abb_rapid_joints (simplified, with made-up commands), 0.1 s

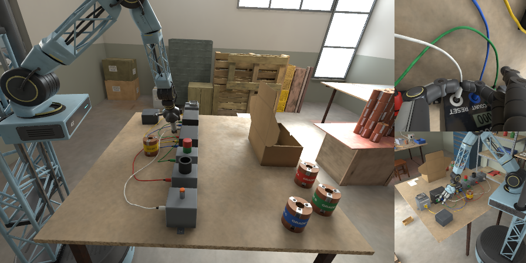R joints 2 44 22 122 -57 2 -15, 624 227 815, 19 27 -94, 7 95 29, 3, tips 0 -14 157, 30 98 175, 0 12 160, -30 99 175. Torso joints 523. Base. Camera 488 -835 1360, 23 86 -46, 97 -24 4
MoveAbsJ [2.0,44.2,21.8,122.2,-57.1,2.3,-15.3], v10, fine, tool0;
g_MoveTo 2.6;
Set_thumb [0.0,-14.0,157.1];
Set_index [30.3,97.8,175.4];
Set_middle [0.0,11.9,159.9];
Set_ring [-30.3,99.3,174.7];
Set_torso [523.2];
Set_base [0.0,0.0,0.0];

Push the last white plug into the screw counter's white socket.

MoveAbsJ [4.4,45.2,24.1,120.7,-57.4,4.2,-16.4], v100, fine, tool0;
g_MoveTo 0.0;
Set_thumb [0.0,5.0,143.8];
Set_middle [0.0,-19.1,136.6];
Set_ring [-30.3,99.0,174.8];
Set_base [-0.2,0.0,0.0];
